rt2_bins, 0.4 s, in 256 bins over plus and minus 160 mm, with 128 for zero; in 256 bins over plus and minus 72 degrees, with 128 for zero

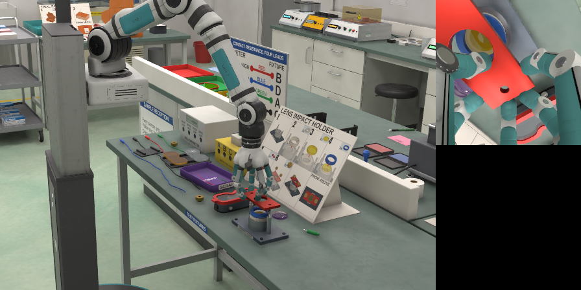R 380 -474 105, 1 -3 -100, -13 99 -3, 36, tips 0 -40 146, 32 -11 146, 11 15 145, -11 15 145, -34 -11 146. Base. Camera -374 -2093 861, 35 88 -32, 93 -36 2

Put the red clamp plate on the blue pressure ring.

0 128 128 120 128 128 128 222 128 128 128 128 128 128 128 128 128 128 128 128 128 128 128 128 128 128
